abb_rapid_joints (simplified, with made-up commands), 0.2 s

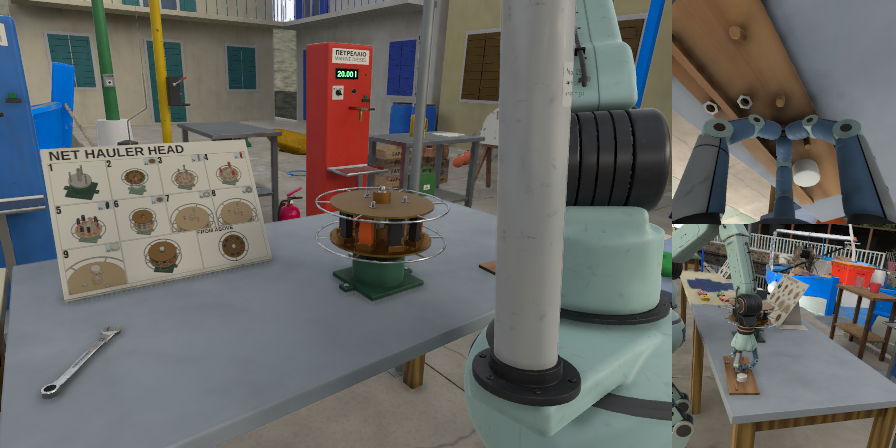R joints 55 41 108 14 27 -1, 245 -393 11, 0 1 -100, 39 -92 -1, 8, tips 0 -12 132, 9 6 132, -10 6 132. Torso joints 275. Base. Camera -271 539 403, 78 -54 -31, -56 -83 2
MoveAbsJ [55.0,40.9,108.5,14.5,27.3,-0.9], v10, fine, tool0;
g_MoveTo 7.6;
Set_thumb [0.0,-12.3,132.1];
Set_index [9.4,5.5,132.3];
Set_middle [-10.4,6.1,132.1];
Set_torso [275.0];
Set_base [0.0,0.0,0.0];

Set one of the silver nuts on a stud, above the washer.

MoveAbsJ [55.0,40.5,108.6,14.3,27.6,-0.7], v20, fine, tool0;
g_MoveTo 0.0;
Set_thumb [0.0,-8.2,129.2];
Set_index [3.5,1.6,128.4];
Set_middle [-4.4,2.2,128.1];
